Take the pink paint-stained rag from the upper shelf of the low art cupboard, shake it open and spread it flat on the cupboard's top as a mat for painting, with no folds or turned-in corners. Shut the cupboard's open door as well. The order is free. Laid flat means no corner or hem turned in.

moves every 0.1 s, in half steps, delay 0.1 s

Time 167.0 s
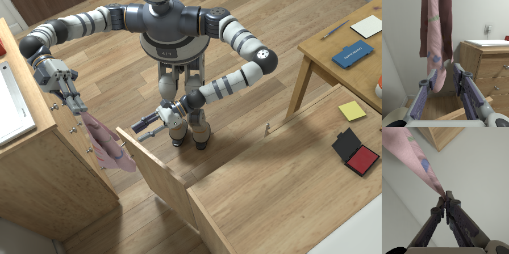C557 R407655368560528425570436532001e358673469 L433722388413514452452500588036e544697440

hold
hold
hold
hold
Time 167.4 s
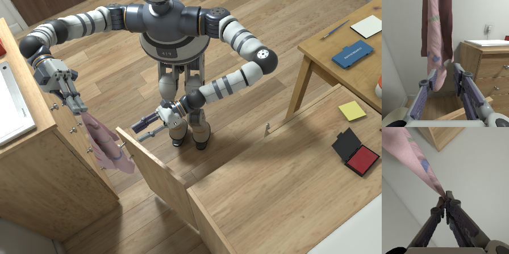C557 R407655368560528425570436532001e358673469 L433722388413514452452500588036e544697440

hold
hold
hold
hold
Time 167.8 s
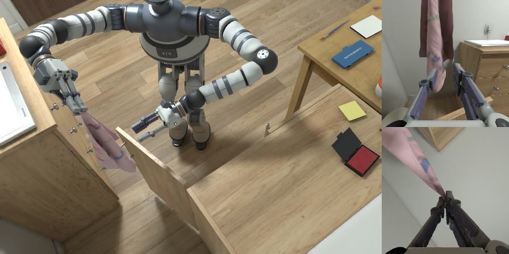C557 R407655368560528425570436532001e358673469 L433722388413514452452500588036e544697440

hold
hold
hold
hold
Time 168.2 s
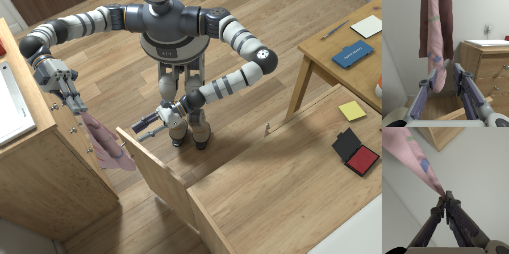C557 R407655368560528425570436532001e358673469 L433722388413514452452500588036e544697440

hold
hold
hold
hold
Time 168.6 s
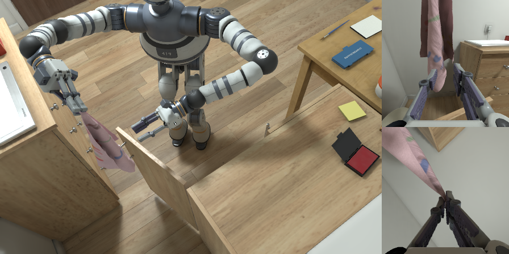C557 R407655368560528425570436532001e358673469 L433722388413514452452500588036e544697440

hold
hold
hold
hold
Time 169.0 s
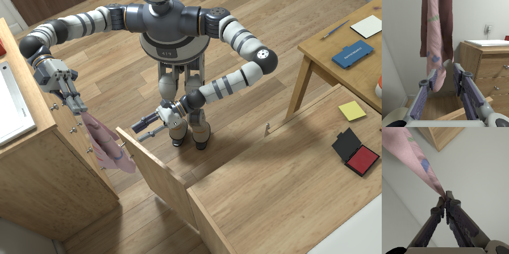C557 R407655368560528425570436532001e358673469 L433722388413514452452500588036e544697440

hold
L483498499498500501497
L466496498499500503495
L447496498
L442496496
